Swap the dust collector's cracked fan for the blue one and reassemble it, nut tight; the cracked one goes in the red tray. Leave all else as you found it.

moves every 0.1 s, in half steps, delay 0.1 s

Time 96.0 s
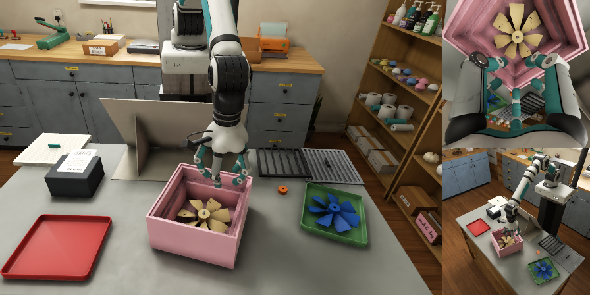C534 R507608378500600501532499595060t500462646i536488647m522531646r478531647l464488646e486495463

R460566479
R486576493
R499566501
R500546503
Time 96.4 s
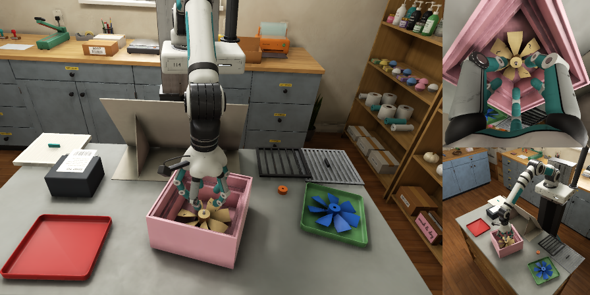C534 R496622371500600501532499595060t500462646i536488647m522531646r478531647l464488646e483505456

R500526503
R499512501
hold
hold
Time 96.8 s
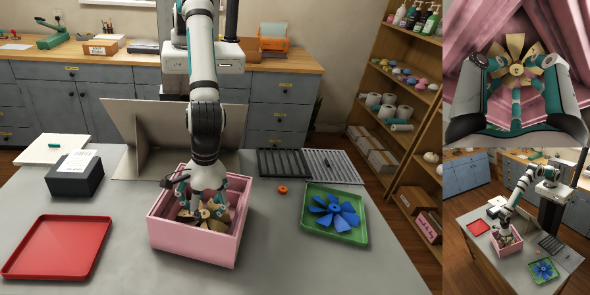C534 R496629371500600500532500595060t500462646i536488647m522531646r478531647l464488646e483509454

hold
hold
hold
R498508504t500503500i496501500m499498500r502497500l503501500
R498518504t500507500i493502500m496495500r504494500l506502500
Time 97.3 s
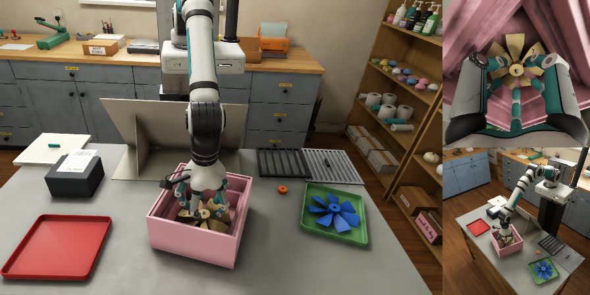C534 R496629371500600500532500595060t500462646i536488647m522531646r478531647l464488646e483509454

R500526503t500510500i490503500m495493500r506492500l509503500
R499526501t500511500i489504500m493491500r507491500l510503500
R499520501t500511500i489504500m493491500r507490500l511503500
R499510501t500511500i489504499m493491500r507490499l511504500
